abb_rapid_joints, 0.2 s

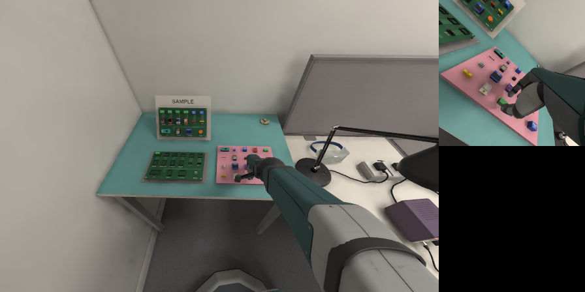R joints -83 20 109 14 2, 111 564 43, -2 0 -100, 14 99 0, 11, tips 15 29 124, 15 65 126, 7 44 75. Torso joints 477. Base. Head 83 49. Camera -51 250 605, 7 65 -76, 99 -11 0
MoveAbsJ [-83.2,20.4,108.7,13.8,1.6], vmax, fine, tool0;
g_MoveTo 10.9;
Set_thumb [15.2,28.7,124.5];
Set_index [15.1,65.2,125.9];
Set_middle [6.6,44.0,74.7];
Set_torso [477.0];
Set_base [0.0,0.0,0.0];
Set_head [83.4,49.3];

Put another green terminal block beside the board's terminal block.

MoveAbsJ [-83.5,21.9,109.4,11.7,1.9], vmax, fine, tool0;
g_MoveTo 10.5;
Set_thumb [15.5,29.0,123.8];
Set_index [14.8,65.0,125.8];
Set_middle [6.6,44.0,74.8];
Set_head [83.5,49.4];
